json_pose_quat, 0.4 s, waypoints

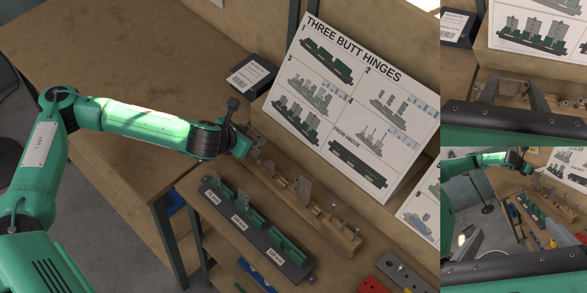R 374 -251 315, 22 90 -38, 96 -26 -5, 110. L 679 251 151, 76 4 -65, 5 -100 0, 49. Base. Camera 174 -311 1227, 32 46 -83, 77 -64 -5
{"right": {"position": [0.374, -0.251, 0.315], "rotation": [0.353, -0.668, -0.496, -0.428], "gripper": 0.110}, "left": {"position": [0.679, 0.251, 0.151], "rotation": [0.010, -0.909, -0.021, -0.416], "gripper": 0.049}, "base": [0.000, 0.000, 0.000]}

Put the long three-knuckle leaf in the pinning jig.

{"right": {"rotation": [0.353, -0.668, -0.496, -0.429]}, "left": {"position": [0.632, 0.210, 0.184], "rotation": [0.014, -0.907, -0.021, -0.420], "gripper": 0.040}}
